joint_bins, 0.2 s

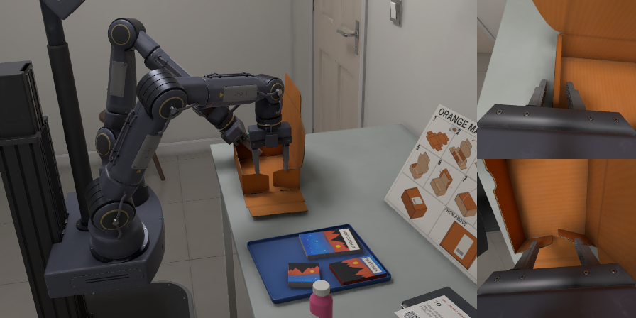R joints -12 29 13 82 -25 78 -58, 491 -117 73, 2 0 -100, 100 -3 2, 68. L joints -45 18 -24 121 -71 23 77, 489 111 30, 66 -3 -75, -4 -100 0, 36. Torso joints 267. Base. Camera 238 -1474 733, 11 90 -42, 99 -15 -6

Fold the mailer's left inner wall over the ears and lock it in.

128 128 128 128 128 128 128 162 128 129 128 128 127 128 130 82 128 128 128 128
